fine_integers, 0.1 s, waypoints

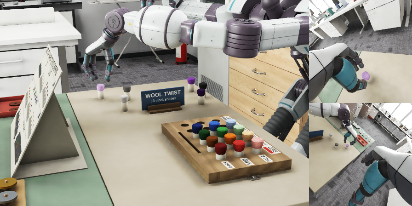R 470 -365 1156, 0 0 -100, 100 0 0, 119, tips 21 -14 152, 30 130 154, 6 130 155. L 856 -224 943, -1 0 -100, -48 88 0, 39, tips 21 -28 153, 34 -88 155, 9 -88 154. Base. Camera 1621 1328 1366, -52 -80 -30, -83 55 -4
46976,-36473,115628,22213,22209,-11,11900,2130,-1361,15190,2993,12961,15359,576,13028,15451,85569,-22350,94314,7743,-30378,4,3907,2139,-2832,15332,3375,-8781,15455,921,-8777,15442,0,0,0

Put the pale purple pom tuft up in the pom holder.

47066,-36300,115692,22211,22210,3,11900,2124,-1353,15192,2996,12954,15362,572,13023,15453,85680,-22905,93714,7821,-30377,84,4007,2153,-2784,15331,3372,-8785,15453,919,-8692,15440,-5,-11,-1
